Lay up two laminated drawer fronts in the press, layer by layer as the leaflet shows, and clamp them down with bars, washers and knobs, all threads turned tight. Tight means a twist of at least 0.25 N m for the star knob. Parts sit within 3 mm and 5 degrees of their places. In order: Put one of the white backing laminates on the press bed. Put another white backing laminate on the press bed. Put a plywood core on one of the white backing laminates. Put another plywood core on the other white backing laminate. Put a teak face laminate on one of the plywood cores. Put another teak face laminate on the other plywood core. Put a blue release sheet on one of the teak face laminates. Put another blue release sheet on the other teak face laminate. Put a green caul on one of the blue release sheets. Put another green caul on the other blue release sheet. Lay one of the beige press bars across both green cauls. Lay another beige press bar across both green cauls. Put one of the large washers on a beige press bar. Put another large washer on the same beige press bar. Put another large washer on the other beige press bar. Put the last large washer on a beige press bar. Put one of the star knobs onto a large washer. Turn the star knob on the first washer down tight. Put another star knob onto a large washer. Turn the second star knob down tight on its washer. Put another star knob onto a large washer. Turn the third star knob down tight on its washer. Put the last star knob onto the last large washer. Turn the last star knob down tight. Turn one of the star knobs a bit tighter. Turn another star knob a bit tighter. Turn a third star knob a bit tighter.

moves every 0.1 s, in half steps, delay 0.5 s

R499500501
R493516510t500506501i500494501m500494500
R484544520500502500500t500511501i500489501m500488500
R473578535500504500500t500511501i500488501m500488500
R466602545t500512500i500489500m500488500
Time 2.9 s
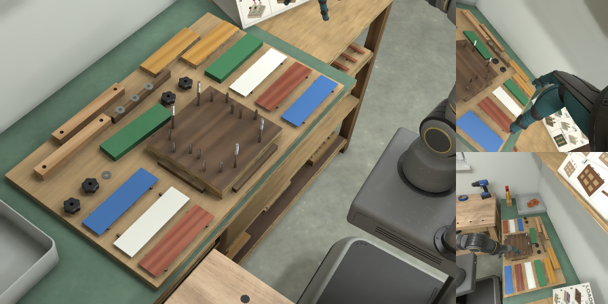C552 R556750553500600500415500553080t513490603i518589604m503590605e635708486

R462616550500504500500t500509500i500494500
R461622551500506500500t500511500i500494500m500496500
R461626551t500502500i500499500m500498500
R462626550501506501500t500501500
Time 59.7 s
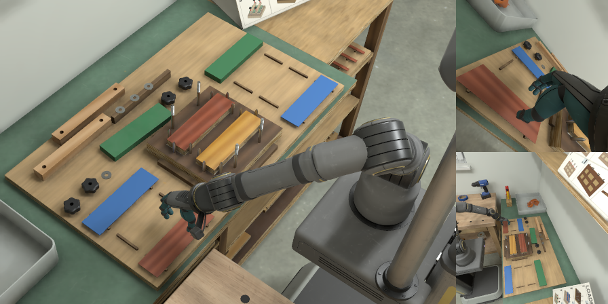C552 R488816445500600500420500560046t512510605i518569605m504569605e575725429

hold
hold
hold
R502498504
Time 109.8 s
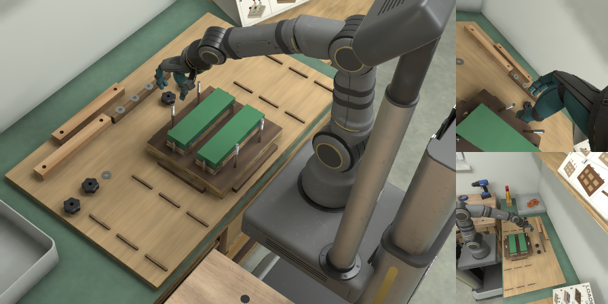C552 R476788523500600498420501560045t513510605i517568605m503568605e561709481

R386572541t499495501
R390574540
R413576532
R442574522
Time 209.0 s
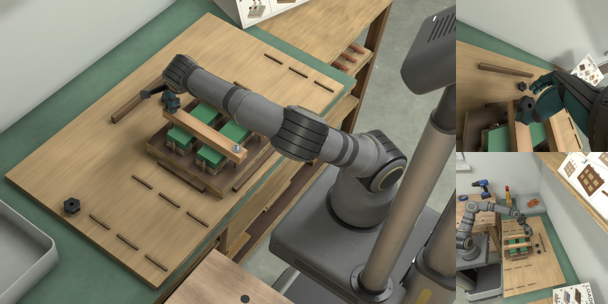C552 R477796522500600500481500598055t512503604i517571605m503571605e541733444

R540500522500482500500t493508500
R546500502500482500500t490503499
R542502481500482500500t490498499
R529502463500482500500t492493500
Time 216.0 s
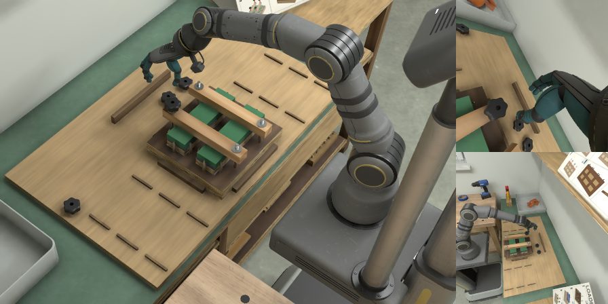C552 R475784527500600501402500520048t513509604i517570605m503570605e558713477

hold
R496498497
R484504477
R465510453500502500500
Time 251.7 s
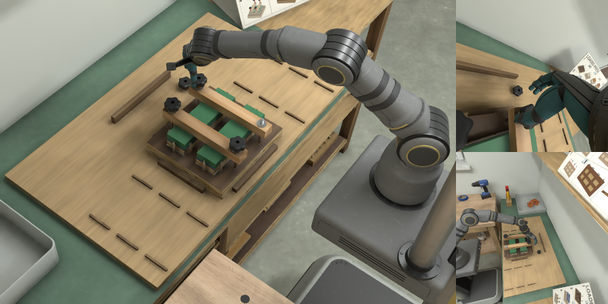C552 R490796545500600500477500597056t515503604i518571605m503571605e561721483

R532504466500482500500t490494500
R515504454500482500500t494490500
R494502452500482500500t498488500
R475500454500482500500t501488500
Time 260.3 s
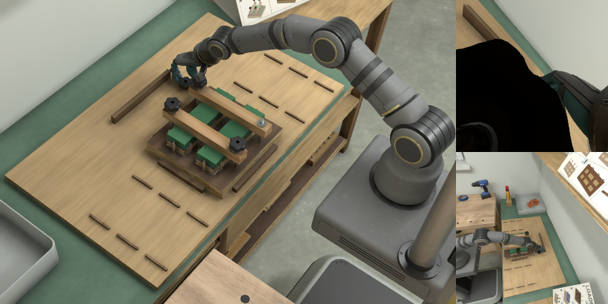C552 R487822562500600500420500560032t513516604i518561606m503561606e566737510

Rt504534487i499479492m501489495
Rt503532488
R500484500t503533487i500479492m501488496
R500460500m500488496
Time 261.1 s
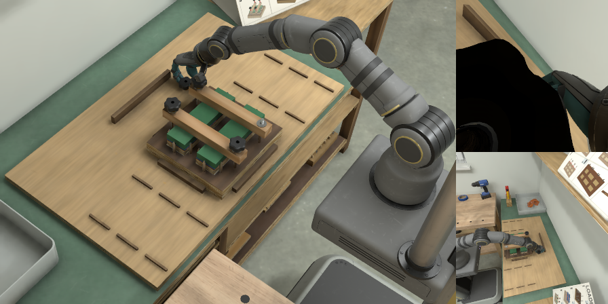C552 R487822562500600499420501560027t513518604i517558605m504559605e566737510

R528372470499482498500
R536376460499478498500
R547394447499470498500
R559420434500462500500e588436487
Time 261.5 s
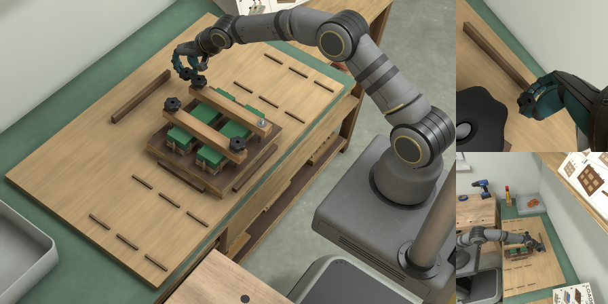C552 R488808561499600500419499558027t512518604i518558605m504559605e571728508

R568450426500456500500
R572476421498454501500
R573492418497452499500
R573500418497452499500
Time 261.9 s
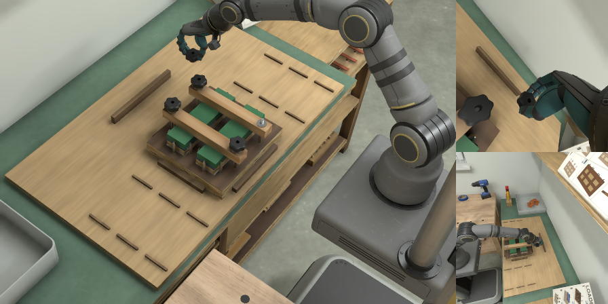C552 R493788555500600500413500549027t512518604i518558605m503559605e581716505

R573504418499452498500t505532487
R573506418499452498500
R573506418497452499500
R573506418497452499500
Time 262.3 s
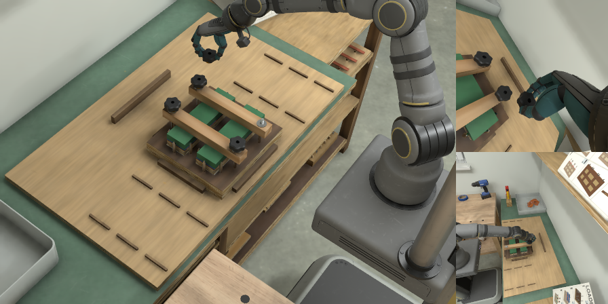C552 R505782543499600500403499526027t512518604i518558605m503559605e595708503

R573506418498452501500
R573506418498452501500
R568508426498456501500
R558512437497462499500
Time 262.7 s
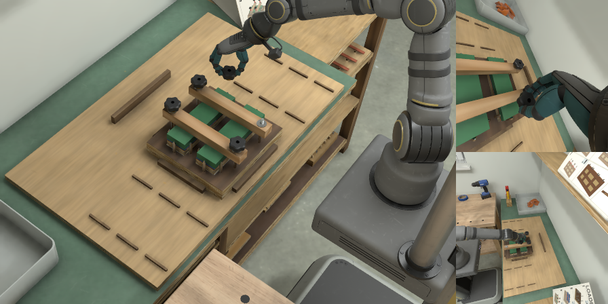C552 R517783529500600501400500500027t513518604i518558605m503559605e607704500

R542514454499472498500
R526512471499482498500
hold
hold
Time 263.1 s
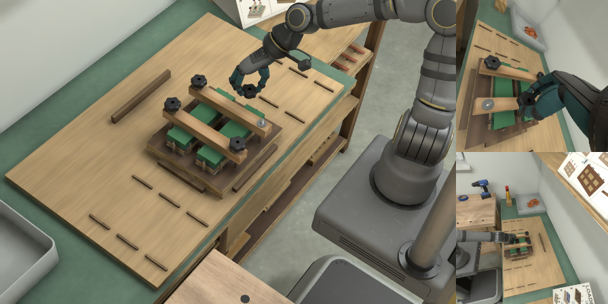C552 R528784516500600500404500474027t514519604i518558605m503559605e617702497

hold
R500500500
hold
hold
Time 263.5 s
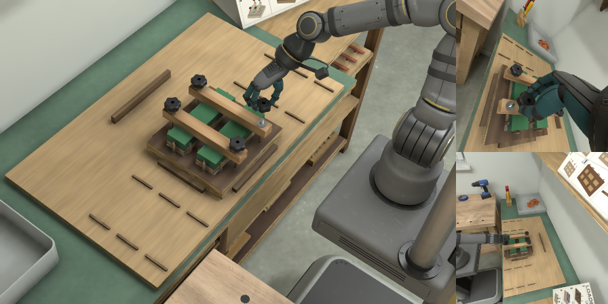C552 R534786510500600500408500461027t514519604i518558605m503559605e621703497

hold
Re490492489
Re476482470
Re460476453
Re453476443
Re450478440
Re451482444
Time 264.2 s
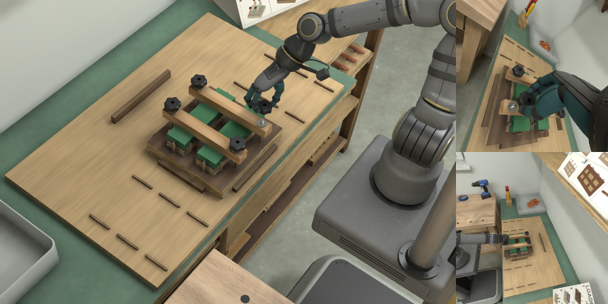C552 R534786510500600500408500461027t514519604i518558605m503559605e621703496

R499502503e458488456
R499510503e475496481
R500522500e491502509
R500530500t502532487e504508530
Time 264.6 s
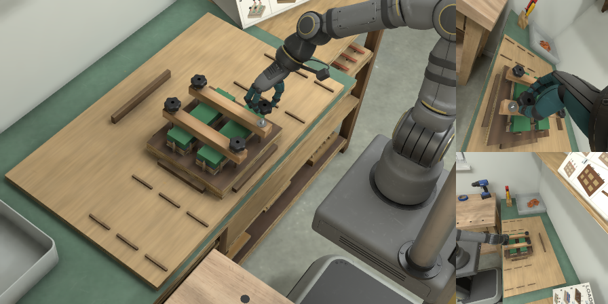C552 R534786509500600500408500461027t514519604i518558605m503559605e614699488

R500534500e507510537
R500530500
R500526500
R500522500
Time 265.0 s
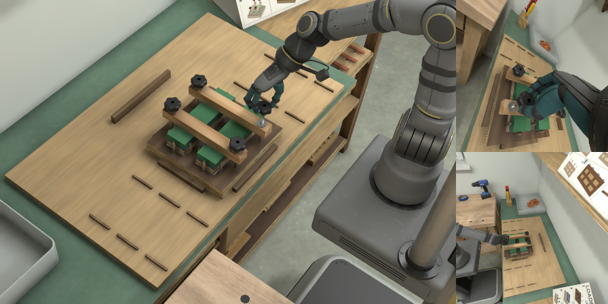C552 R534788510500600500408500461027t514518604i518558605m503559605e609697484

R501518502
R501514502
R498508501501508502500
R498502501501544502500
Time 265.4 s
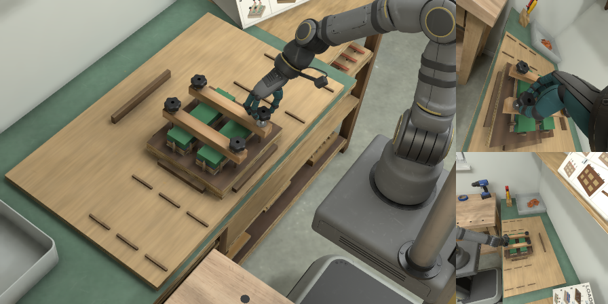C552 R534793509500600500408500461027t513518604i518558605m503559605e610699489

R496502502498582501500
R498504501499612498500e438476332
R499506503499622498500e419494304
R499506503502622499500
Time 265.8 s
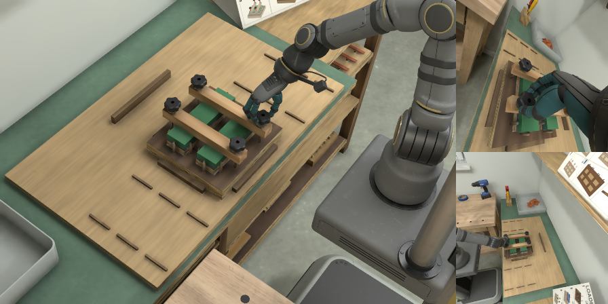C552 R534795509500600500408500462027t513518604i518558605m503559605e610700492

R500504504501618502500e430550309
R500502504501614502500t506533487i499480493m500489496
R499502503500614500500
R501504502500616500500
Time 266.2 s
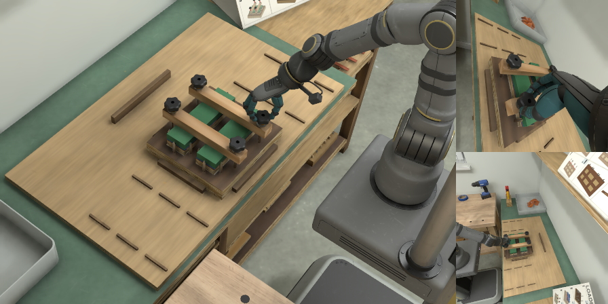C552 R534795509501600499401501512027t511518604i518557605m504559605e603696470

R502504504500622500500
R502504504502610499500t508533487m500488496e439668405
R504504504502576499500
R504504503
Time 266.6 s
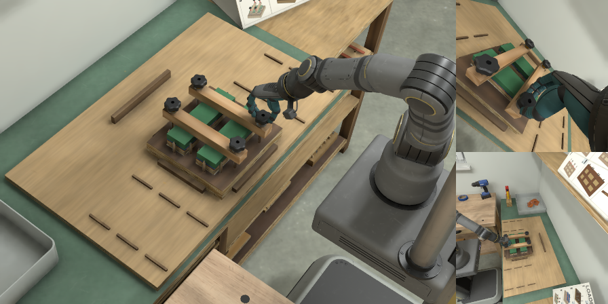C552 R534795510500600499428500570027t511518604i519557605m503559605e591708438

hold
hold
hold
Rt506527491i498483494m500490497
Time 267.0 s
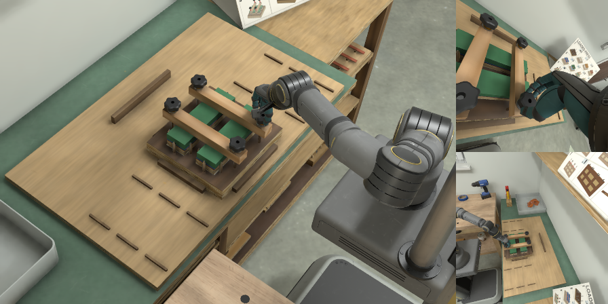C552 R534795510499600500483500598028t511518604i519558605m503559605e580735418

Rt502511498i499493498m500496499
Rt500499500i500501500m500501500
Rt499499500
Rt500498500i501501500m500502500
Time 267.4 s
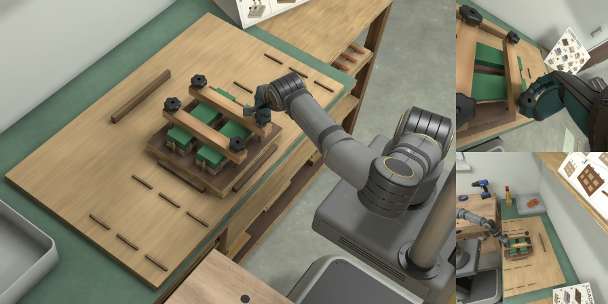C552 R534795510499600500486500599028t512518604i519558605m503559605e579736417

Rt500498500i500502500m500502500
Rt500495500i500504500m500505500
Rt500491500i499511500m500510500
Ri499509500m500508500
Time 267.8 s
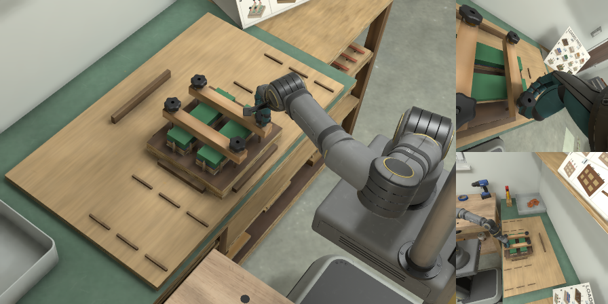C552 R534795510499600500486500599031t512517604i519560605m503561605e579736417

Rt500495500i499506500
Rt500499500m500501500
Ri499500500
hold
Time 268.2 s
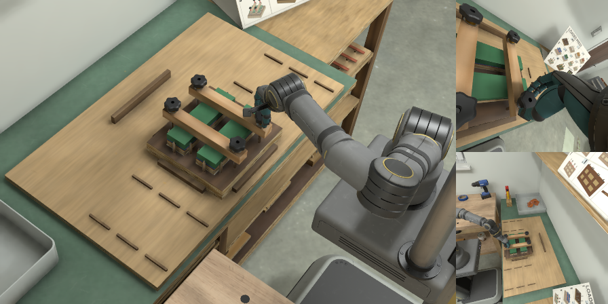C552 R534796510500600500486500599045t512510604i519567605m503568605e579737417

R501502506
R502502513
R502502517
R496502520
R482502518500496500500
R469500518500490500500
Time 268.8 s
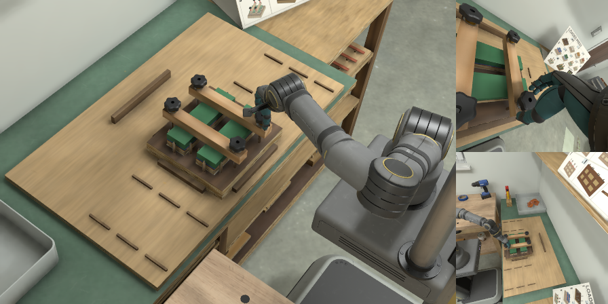C552 R534796510500600500486500599050t512508604i518571605m503571605e579737417

R461500524500484500500t501501500
R466500535500484500500t502504501
R480500544500482500500t503507501
R497500547500482500500t501508501
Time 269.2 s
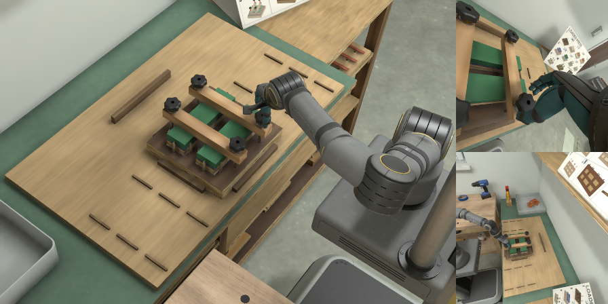C552 R533796512500600500485500599051t512507604i518571605m503571605e577735419

R516500541500482500500t499510500
R531500531500482500500t496509500
R543500514500482500500t493506500
R545502495500482500500t491501500
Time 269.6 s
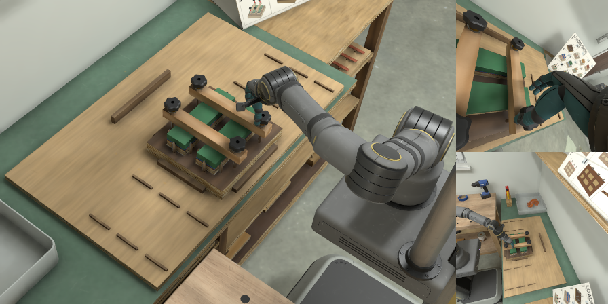C552 R528796516500600500477500597056t515502604i518571605m503571605e573732425

R537502475500482500500t491496500e545464495
R522504460500482500500t493492500e547476483
R503502453500482500500t496489500e541488479
R485502452500482500500t500487500e531494482
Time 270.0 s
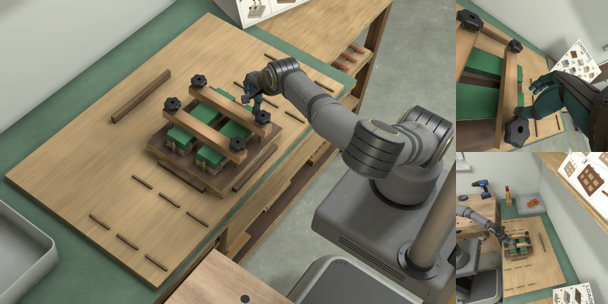C552 R532796522500600499467500594041t517517605i518571605m503571605e573724431

R468502463500482500500t504488500e515498490
R454500476500482500500t507491500
R449500497500482500500t509496500
R454500514500482500500t509501500
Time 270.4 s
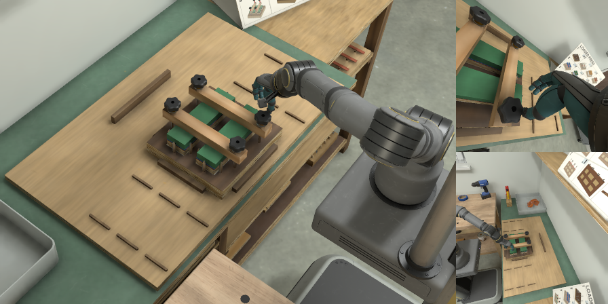C552 R535796517500600500458500591042t506516604i518571605m503571605e581718430

R464500531500484500500t508504500
R479500542498484501500t504506500
R500500545500482500500t501507500
R518498540501482502500t498507500
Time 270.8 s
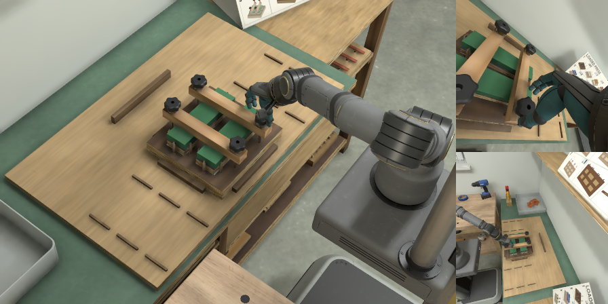C552 R530797512500600500449500586057t508501604i518571605m503571605e582718430

R534498528501482502500t495506501
R544500511500482500500t491503501
R545502491500480500500t489498501
R538504469500480500500t489492500
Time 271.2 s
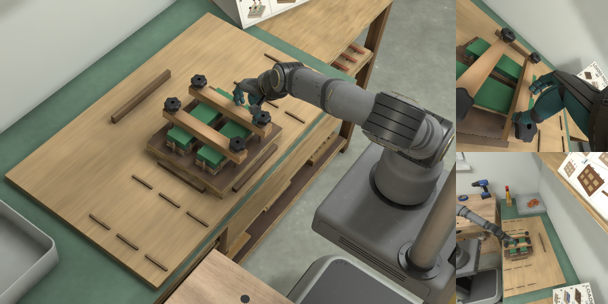C552 R525797517500600499441501581054t520504604i518571605m503571605e579712440

R522504455500480500500t493488500
R505504448499482498500t498486500
R483504453499482498500t502487500
R467502461500482500500t506491500e499502494
